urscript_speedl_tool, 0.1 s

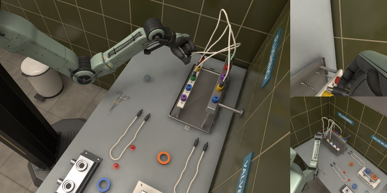R 210 751 693, 64 65 -40, 33 24 91, 0, tips 21 41 127, 25 67 130, 8 54 76, -13 51 68. Base. Camera 1770, 0 83 55, 100 0 0

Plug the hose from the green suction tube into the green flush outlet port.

speedl(in_tool([-0.162, 0.123, -0.108, 0.16, -0.45, 0.53]), a=5)
rq_move(255)
set_thumb([0.000, 0.000, 0.000])
set_index([0.000, 0.000, 0.000])
set_middle([0.000, 0.000, 0.000])
set_ring([0.000, 0.000, 0.000])
set_base([0.000, 0.000, 0.00])
